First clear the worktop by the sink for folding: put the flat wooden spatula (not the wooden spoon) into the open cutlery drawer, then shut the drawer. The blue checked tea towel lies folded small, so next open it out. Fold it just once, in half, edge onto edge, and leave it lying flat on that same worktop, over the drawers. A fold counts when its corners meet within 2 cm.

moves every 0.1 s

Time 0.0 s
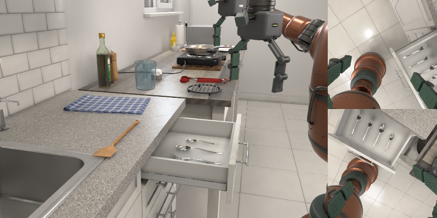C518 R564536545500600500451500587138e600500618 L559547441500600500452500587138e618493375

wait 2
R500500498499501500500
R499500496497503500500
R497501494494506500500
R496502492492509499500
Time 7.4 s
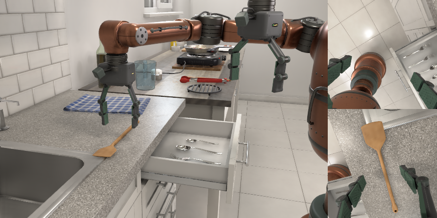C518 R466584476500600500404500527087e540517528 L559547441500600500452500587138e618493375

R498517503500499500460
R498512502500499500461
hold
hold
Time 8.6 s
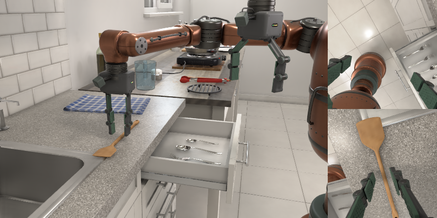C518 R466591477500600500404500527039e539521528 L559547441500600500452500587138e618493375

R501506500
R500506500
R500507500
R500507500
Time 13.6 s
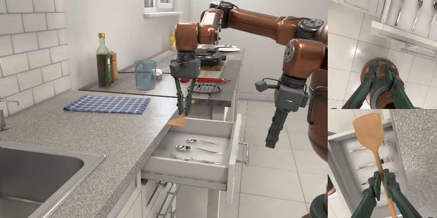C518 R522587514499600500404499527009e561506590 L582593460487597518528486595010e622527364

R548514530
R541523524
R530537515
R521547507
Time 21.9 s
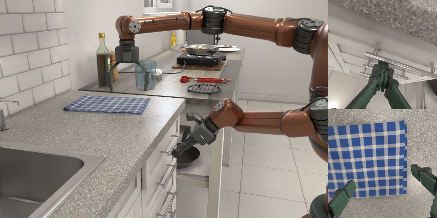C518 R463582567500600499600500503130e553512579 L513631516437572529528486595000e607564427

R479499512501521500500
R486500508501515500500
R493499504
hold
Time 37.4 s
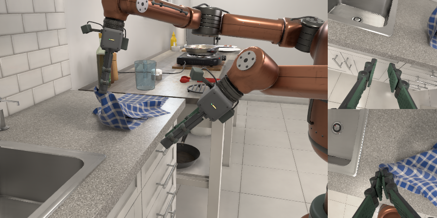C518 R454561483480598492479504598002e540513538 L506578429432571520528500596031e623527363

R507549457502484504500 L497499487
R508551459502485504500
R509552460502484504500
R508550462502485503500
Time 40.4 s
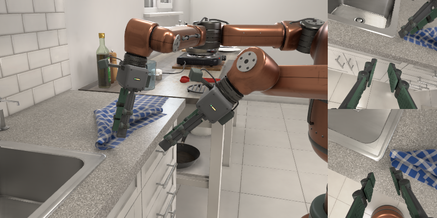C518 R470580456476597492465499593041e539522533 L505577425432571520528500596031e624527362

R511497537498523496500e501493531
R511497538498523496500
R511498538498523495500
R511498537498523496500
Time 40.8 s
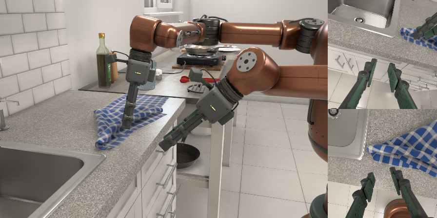C518 R474579468478598496492502600041e540520544 L505578425432571520528500596031e624527362

R511498537499523496500
R512498538499523496500
R511497537498523496500
R511497537498523496500
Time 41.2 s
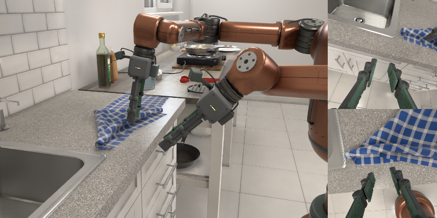C518 R477579480481598499516504599041e542520554 L505577425432571520528500596031e624527362

R511498537498523496500
R511497537498523496503
R511497537498523496503
R511497538498523496500
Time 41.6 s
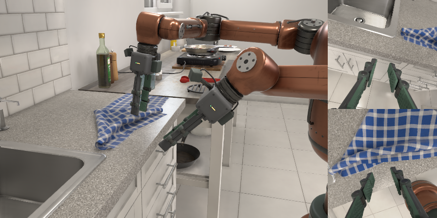C518 R482578494486599501546506588044e545518565 L505577425432571520528500596031e624527362

R511497538499523496500e511491526
R512498537498523496500e511490525
R511497537498523496500
R511498537498523496500
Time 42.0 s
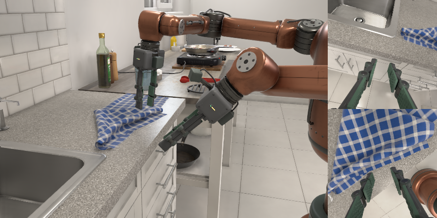C518 R485577507490600502569505572044e550515574 L505578425432571520528500596031e624527362

R511497537498523496500
R511497537498523496500
R512497537498523496500
R511497537498523496500
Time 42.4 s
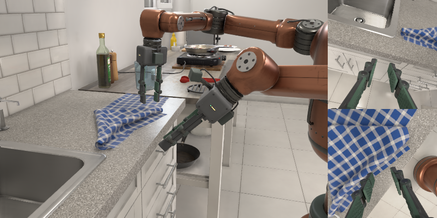C518 R489576520495600501587504550044e555513583 L505577425432571520528500596031e624527362

R511498537499523496500
R511498535499522496500
R508498524499516497500
hold
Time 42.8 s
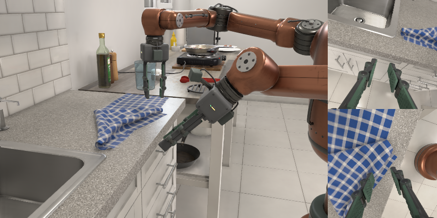C518 R493576532500600500597500526044e561510591 L505577425432571520528500596031e624527362

R501499503
hold
hold
hold
hold
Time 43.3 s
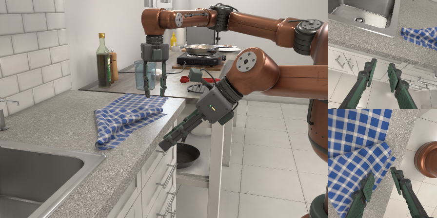C518 R493576533500600500597500524044e561510591 L505578425432571520528500596031e624527362

L500499500
R501499500e500501500 Le499500499
Re500504500
Re500507500 L501499500e499504498
R500498500e500509500 Le498505497
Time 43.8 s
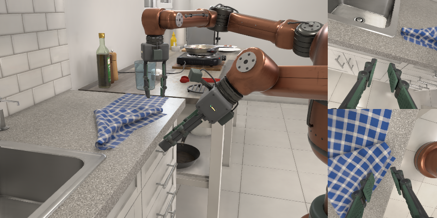C518 R493576533500600500597500524044e561511591 L505578426432571520528500596031e623527361

Re500510500 Le498506497
Re499512500 Le497507496
Re499513500 Le497508496
Re499515499 L500498500e497509496
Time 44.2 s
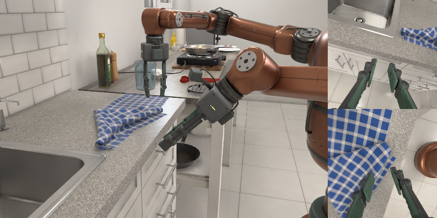C518 R493575533500600500597500524044e561515591 L505577425432571520528500596031e622530360

Re499516499 Le497510496
Re498517499 Le496510496
Re498517499 Le496510495
R501499500e498519498 Le496511495
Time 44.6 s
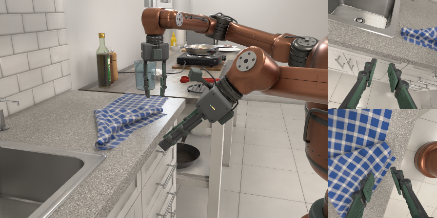C518 R493575533500600500597500524044e561520591 L505577425432571520528500596031e621533358

Re497520498 Le495512495
Re496521498 Le495513495
Re496520498 Le495513495
Re496520497 Le495512496
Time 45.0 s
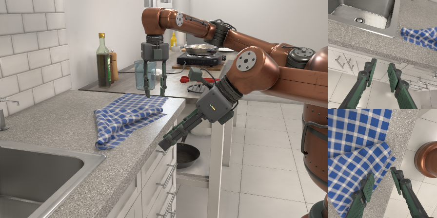C518 R493575533500600500597500524044e560527590 L505577425432571520528500596031e620538357

Re496520497 Le495512496
Re495520497 Le495512496
Re495519497 Le495512496
Re495518497 Le495512496
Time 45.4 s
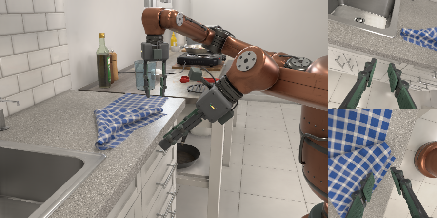C518 R493575533500600500597500524044e558534589 L505577425432571520528500596031e618542355

Re495518496 Le494511497
Re494520496 Le494512496
R501501500e494521495 L501500500e494513496
Re493523495 Le493514496
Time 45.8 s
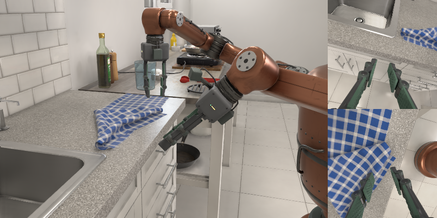C518 R493575533500600500597500524044e556541588 L505577425432571520528500596031e616546354

Re493521495 Le493513497
Re493518495 L500500500e494511498
Re494514495 Le495509498
R500500500
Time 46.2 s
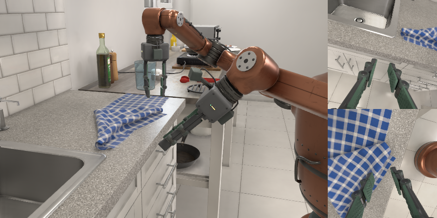C518 R493575533500600500597500524044e554547586 L505577425432571520528500596031e614550353

Re498505497 Le496507499
hold
R501501500e500501499 L501502500e497505499
hold
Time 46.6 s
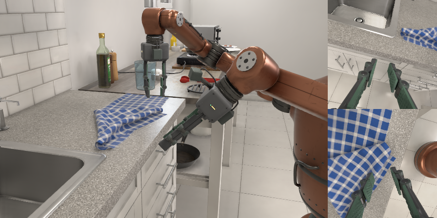C518 R493575533500600500597500524044e554548586 L505577426432571520528500596031e613552353

L500501500
hold
hold
hold
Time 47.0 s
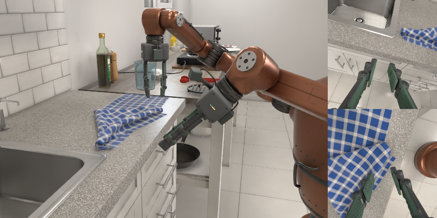C518 R493575533500600500597500524044e554548586 L505577426432571520528500596031e613552353

hold
R502504499500492500500 L487505518500500501493
R504507499500484500500 L474509537500500502490
R505510499500478500500 L464512553501500503500
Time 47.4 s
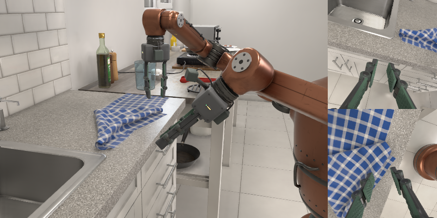C518 R494576532500600500595500531044e554549586 L501578430432570520528500596022e609553356

R504511499500477500500 L461513556501499503495e461508546
R505510497500477500500 L462512555501499503500e464506549
R505510497500477500500 L462512555501500504497e466506552
R505511498500476500500 L461512556501500504500
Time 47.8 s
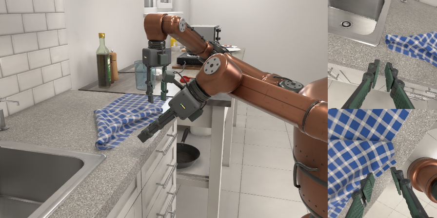C518 R495580532500600500583500556044e556549588 L487583450430568520528500596015e596556373

R505511499500476500500 L462512556501500504500
R505511498500477500500 L462513553501500504500
R505512498500478500500 L464515549
R504520498500482500500 L469520536e485513547
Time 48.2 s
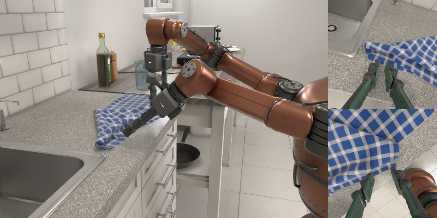C518 R497584531500600500564500577044e557550589 L474588468428566521528500596015e587560394

R504528499500488500500 L477523521500499502500e491513531
R503527499500494500500 L486520508
R502520499 L493514502
R501510499 L498507500
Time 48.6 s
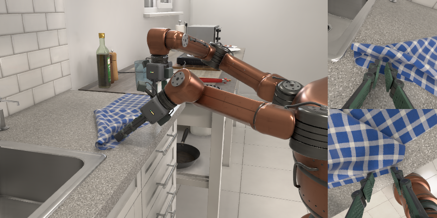C518 R497593531500600500555500584044e559550591 L468595474427565520527500596015e584563402

hold
hold
hold
hold
R500502500
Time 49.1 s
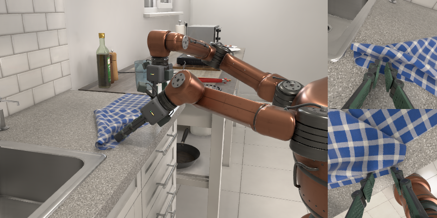C518 R498594531500600500555500584044e559550592 L468595474426564521527500596015e584564402

R500504500
R500504500
hold
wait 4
R500501499500500500490
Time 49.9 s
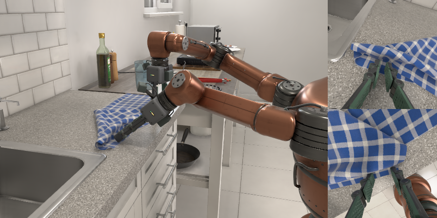C518 R498595531500600500555500584044e560550592 L468595474426564521527500596015e584564402

R499501499500500500490
R499501498500500500490
R499501498500500500490
R499501498500500500490
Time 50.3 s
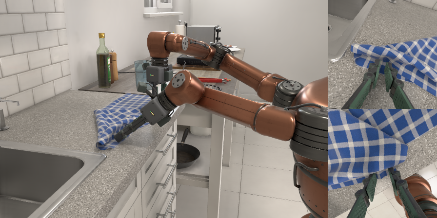C518 R497595531500600500555500584030e559550591 L468595474426564521527500596015e584564402

R499501498500500500490
R499500498500500500490
R499500497500500500490
R498500497500500500492
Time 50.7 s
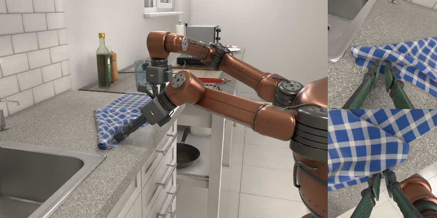C518 R497595530500600500555500584010e559551591 L468595474426564521527500596015e584564402

R499500497500500500495
hold
hold
hold
hold
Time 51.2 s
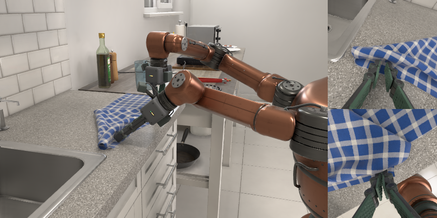C518 R497595529500600500555500584002e558551591 L468595474426564521527500596015e584564402

R492478501499500503500
R484456501498501507500
R478440501497502510500
R477437501498502510500 L501503499
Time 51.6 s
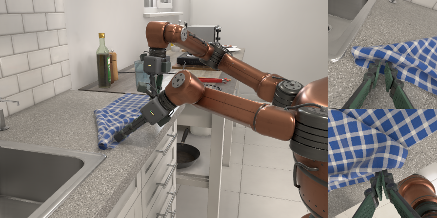C518 R492584530494600498555505583002e556550589 L468595474426564521527500596015e584564402

R473440499498502510500e484493481 L504503499
R469442496498502510500e481492476 L507503498
R464446491498502511500 L510503497
R460450487498502511500e479488467 L511503496
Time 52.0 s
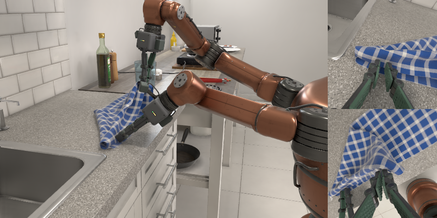C518 R482563529482598496556514582002e550548581 L470595474426564521527500596015e584564400

R455455483498502511500e481482464 L511502496
R452457481498502511500e483479461 L511502495
R450460479498502512500e483480458 L512502496
R449465478498502512500 L512502496
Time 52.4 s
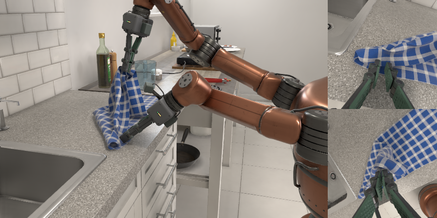C518 R468550524472596493556522580002e543541567 L473595473426564521527500596015e585564396

R448475477498503512500 L511502496
R448484475497503512500 L511502496
R448496473497502512500 L511502496
R448506470497502512500 L512502496
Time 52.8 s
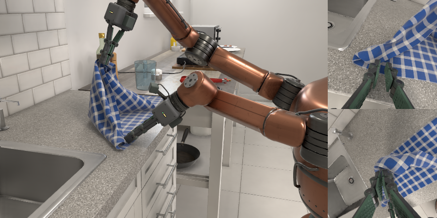C518 R448541515459591491555533577002e537538552 L477595471426564521527500596015e586564392

R447517468497502512500e488508475 L511502496
R447525467497502512500e486516477 L511502496
R447529467497502512500 L511502496
R448532467497502512500 L511502496
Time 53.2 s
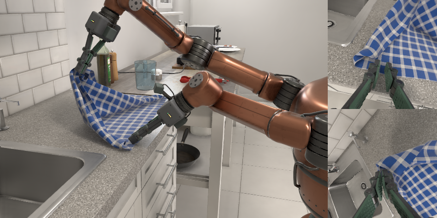C518 R430548504448585489552542575002e533542542 L480595470426564521527500596015e587564389

R451536468497502511500 L512502497
R454539468497502511500 L512502496
R457543469497501510500 L511502496
R460546470497501509500 L511502496
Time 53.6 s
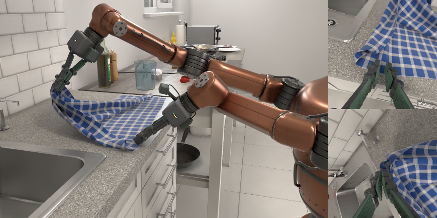C518 R414561493438578487548550572002e528550533 L484595469426564521527500596015e589564386

R463550471497501508500 L511502497
R465553472497502508500e492529481 L511502497
R467555473497502508500 L511502496
R469554475497502507500 L511502496
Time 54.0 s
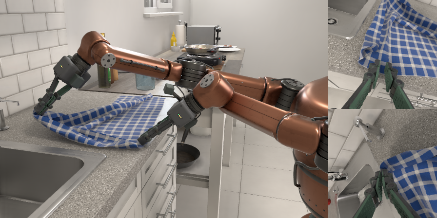C518 R401579484432572486545556569002e525560525 L488595468426564521527500596015e589564383

R478547481498501505500 L508502497
R487537488
R495523496
R498511499
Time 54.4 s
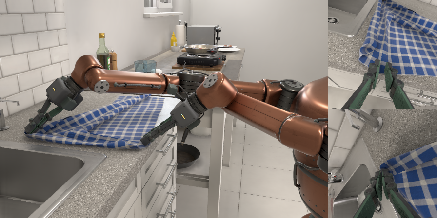C518 R396592479429569486544559568002e524567519 L489595468426564521527500596015e590564382

hold
hold
hold
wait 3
R498498499500500502515 L498499498
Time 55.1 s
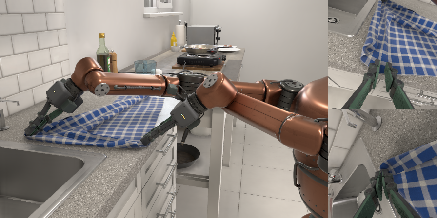C518 R395593479429569486543559568002e524568519 L489595468426564521527500596015e590564382

R496496497499500503527 L495497495
R493496496499500504500 L491496487e502496496
R491496494499500505500 L488496479e504496492
R487497491499500507500 L486497473e506499488
